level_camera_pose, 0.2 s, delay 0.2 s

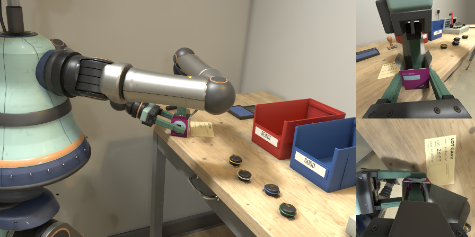R 34 456 1073, 0 100 1, 97 0 -23, 0. L 44 453 1076, 94 27 -20, -21 1 -98, 55. Camera 480, 2 37 93, 100 -6 0
R509614518500600501597500477000 L511613519594527480479501402055

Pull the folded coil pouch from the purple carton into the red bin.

R509610519 L511613519594527480479501402052
